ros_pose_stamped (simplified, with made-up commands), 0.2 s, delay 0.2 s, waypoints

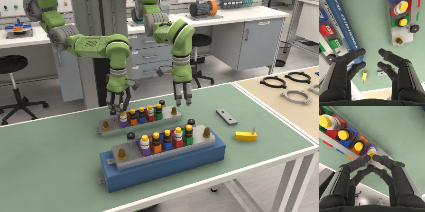R 347 -42 107, -5 -4 -100, 64 -76 0, 3, tips 18 -10 146, 18 9 145, -18 10 146, -18 -10 146. L 472 174 165, 2 6 -100, -96 29 0, 29, tips 19 22 147, 18 -23 146, -18 -22 146, -18 23 147. Base. Camera 1269 -233 680, -79 31 -52, 37 93 0
right_pose: {position: {x: 0.3474, y: -0.0415, z: 0.1068}, orientation: {x: 0.939, y: 0.343, z: -0.030, w: 0.012}}
right_gripper: {position: 0.0031}
right_thumb: {thumb_x: 0.0183, thumb_y: -0.0099, thumb_z: 0.1464}
right_index: {index_x: 0.0184, index_y: 0.0092, index_z: 0.1454}
right_middle: {middle_x: -0.0184, middle_y: 0.0100, middle_z: 0.1464}
right_ring: {ring_x: -0.0184, ring_y: -0.0100, ring_z: 0.1463}
left_pose: {position: {x: 0.4717, y: 0.1742, z: 0.1654}, orientation: {x: -0.594, y: 0.803, z: 0.019, w: 0.027}}
left_gripper: {position: 0.0292}
left_thumb: {thumb_x: 0.0190, thumb_y: 0.0224, thumb_z: 0.1466}
left_index: {index_x: 0.0184, index_y: -0.0228, index_z: 0.1461}
left_middle: {middle_x: -0.0184, middle_y: -0.0225, middle_z: 0.1464}
left_ring: {ring_x: -0.0184, ring_y: 0.0227, ring_z: 0.1466}
base: {forward: 0.0000, left: 0.0000, turn_left: 0.000}

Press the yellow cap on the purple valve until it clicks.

right_pose: {position: {x: 0.3407, y: -0.0442, z: 0.0838}, orientation: {x: 0.938, y: 0.344, z: -0.035, w: 0.012}}
right_gripper: {position: 0.0022}
right_thumb: {thumb_x: 0.0183, thumb_y: -0.0087, thumb_z: 0.1469}
right_index: {index_x: 0.0184, index_y: 0.0082, index_z: 0.1475}
right_middle: {middle_x: -0.0184, middle_y: 0.0094, middle_z: 0.1461}
right_ring: {ring_x: -0.0184, ring_y: -0.0099, ring_z: 0.1464}
left_pose: {position: {x: 0.4705, y: 0.1740, z: 0.1660}, orientation: {x: -0.594, y: 0.804, z: 0.019, w: 0.029}}
left_gripper: {position: 0.0290}
left_thumb: {thumb_x: 0.0189, thumb_y: 0.0225, thumb_z: 0.1466}
left_index: {index_x: 0.0184, index_y: -0.0225, index_z: 0.1461}
left_middle: {middle_x: -0.0184, middle_y: -0.0226, middle_z: 0.1463}
left_ring: {ring_x: -0.0184, ring_y: 0.0222, ring_z: 0.1460}
base: {forward: 0.0001, left: -0.0003, turn_left: 0.000}
